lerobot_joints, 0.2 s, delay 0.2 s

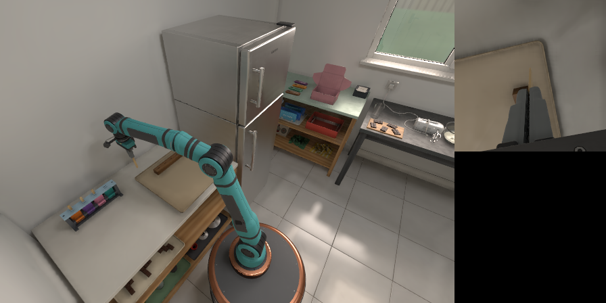R joints -28 15 76 -2 89 101, 730 345 1008, 1 -3 -100, 96 29 0, 2. Base. Camera -299 444 1835, 59 -44 -67, -60 -80 0
{"j1.pos": -27.9, "j2.pos": 15.3, "j3.pos": 75.8, "j4.pos": -2.1, "j5.pos": 89.0, "j6.pos": 100.9, "grip.pos": 2, "forward.pos": 0.0, "left.pos": 0.0, "turn_left.pos": 0.0}

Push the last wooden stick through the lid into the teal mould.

{"j1.pos": -35.4, "j2.pos": 20.4, "j3.pos": 67.5, "j4.pos": -1.0, "j5.pos": 91.9, "j6.pos": 108.3, "grip.pos": 0, "forward.pos": -0.1, "left.pos": -0.2, "turn_left.pos": 0.0}
